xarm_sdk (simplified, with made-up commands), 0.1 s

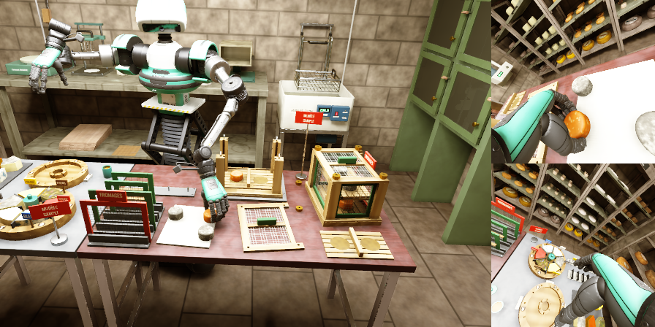R 520 -204 411, 0 0 -100, 100 -1 0, 96, tips 15 -12 123, 21 106 124, 4 106 125, -13 107 122, -28 104 102. L 602 458 32, 0 1 -100, -70 -71 -1, 50, tips 15 -10 124, 21 -75 126, 4 -75 125, -12 -71 122, -28 -70 109. Base. Camera 1508 832 766, -85 -24 -47, -28 96 3
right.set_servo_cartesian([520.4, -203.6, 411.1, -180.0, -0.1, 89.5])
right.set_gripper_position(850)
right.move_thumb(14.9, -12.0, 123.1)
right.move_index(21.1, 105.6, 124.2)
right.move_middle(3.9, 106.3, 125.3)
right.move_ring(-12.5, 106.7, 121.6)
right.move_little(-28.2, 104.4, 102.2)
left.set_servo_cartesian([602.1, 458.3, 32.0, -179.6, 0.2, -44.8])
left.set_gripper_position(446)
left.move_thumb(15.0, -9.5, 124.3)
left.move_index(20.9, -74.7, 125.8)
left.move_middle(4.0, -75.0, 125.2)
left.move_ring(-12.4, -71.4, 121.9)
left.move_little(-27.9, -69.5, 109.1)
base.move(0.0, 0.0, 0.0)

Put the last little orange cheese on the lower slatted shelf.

right.set_servo_cartesian([520.3, -203.6, 411.2, -180.0, -0.1, 89.5])
left.set_servo_cartesian([601.6, 458.1, 32.9, -179.6, 0.2, -44.8])
left.set_gripper_position(291)
left.move_thumb(16.0, -22.9, 123.4)
left.move_index(20.9, -71.0, 124.8)
left.move_middle(3.9, -71.4, 124.4)
left.move_ring(-12.4, -69.4, 121.9)
left.move_little(-27.9, -71.3, 109.1)
base.move(0.0, -0.2, 0.0)
